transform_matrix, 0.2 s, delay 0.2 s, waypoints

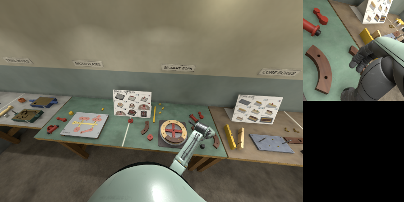R 422 -471 112, -2 0 -100, 28 -96 -1, 57, tips 19 18 149, 30 94 150, 8 95 149, -14 48 79. Base. Head -9 45. Camera 111 -12 896, 70 -11 -71, -15 -99 0
matrix: 0.960 0.279 -0.017 0.422 0.279 -0.960 0.002 -0.471 -0.015 -0.007 -1.000 0.112; gripper: 0.057; thumb: 0.019 0.018 0.149; index: 0.030 0.094 0.150; middle: 0.008 0.095 0.149; ring: -0.014 0.048 0.079
base: 0.000 0.000 0.000
head: -0.150 0.787

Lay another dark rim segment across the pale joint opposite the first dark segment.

matrix: 0.991 0.131 -0.018 0.418 0.131 -0.991 -0.003 -0.511 -0.018 0.001 -1.000 0.111
base: 0.000 0.000 0.001
